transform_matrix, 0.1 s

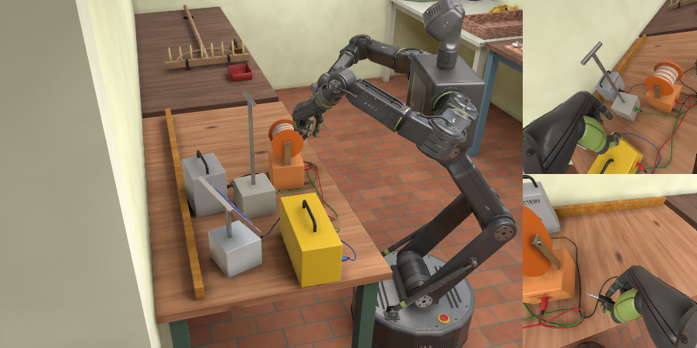R 474 -172 930, -4 52 -85, 89 -37 -26, 1, tips 16 35 124, 16 58 125, 7 45 63, -10 43 56, -22 42 51. L 498 269 1171, -6 -16 -98, -94 35 0, 16, tips 15 -25 124, 15 -69 126, 7 -43 74, -10 -41 66, -21 -39 59. Base. Camera 615 1658 1891, 2 -85 -53, -100 0 -3
right matrix: 0.452 0.891 -0.035 0.474 0.769 -0.369 0.523 -0.172 0.453 -0.263 -0.852 0.930; gripper: 0.001; thumb: 0.016 0.035 0.124; index: 0.016 0.058 0.125; middle: 0.007 0.045 0.063; ring: -0.010 0.043 0.056; little: -0.022 0.042 0.051
left matrix: -0.348 -0.936 -0.059 0.498 -0.921 0.353 -0.164 0.269 0.174 -0.003 -0.985 1.171; gripper: 0.016; thumb: 0.015 -0.025 0.124; index: 0.015 -0.069 0.126; middle: 0.007 -0.043 0.074; ring: -0.010 -0.041 0.066; little: -0.021 -0.039 0.059
base: 0.000 0.000 0.000

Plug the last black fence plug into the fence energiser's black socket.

right matrix: 0.453 0.891 -0.037 0.476 0.769 -0.369 0.522 -0.172 0.451 -0.265 -0.852 0.929; gripper: 0.000; thumb: 0.017 0.043 0.121; index: 0.017 0.050 0.122; ring: -0.011 0.043 0.056; little: -0.021 0.042 0.051
left matrix: -0.348 -0.936 -0.062 0.500 -0.921 0.353 -0.165 0.269 0.176 0.000 -0.984 1.170; thumb: 0.015 -0.026 0.124; index: 0.015 -0.069 0.125; middle: 0.007 -0.043 0.073; ring: -0.010 -0.041 0.065
base: -0.009 -0.001 0.001
